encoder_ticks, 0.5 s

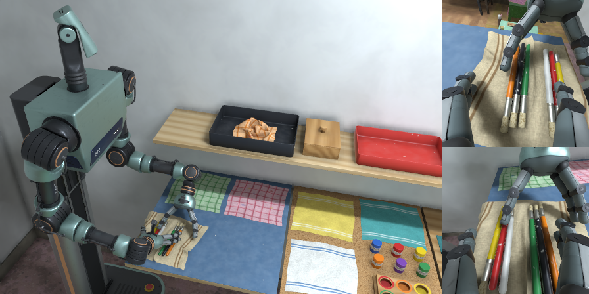R joints -20 -6 100 54 -87 -8, 294 -6 816, -2 86 -51, 100 0 -3, 126, tips 0 -75 146, 12 74 147, -12 74 147. L joints -10 -5 96 42 -91 1, 350 34 807, -5 -74 -67, -100 0 7, 126, tips 0 75 146, 12 -74 147, -12 -75 146. Torso joints 781. Base. Camera 759 -1010 1975, -19 80 -56, 97 24 2
1826,1981,3181,2660,1061,1960,126,0,-75,146,12,74,147,-12,74,147,1940,1986,3145,2531,1011,2054,126,0,75,146,12,-74,147,-12,-75,146,781,0,0,2048

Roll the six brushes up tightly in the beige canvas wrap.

1852,2004,3237,2565,1024,2027,126,0,-75,146,12,73,147,-12,73,147,1942,1986,3143,2531,1010,2056,126,0,75,146,12,-73,147,-12,-75,147,781,0,0,2048
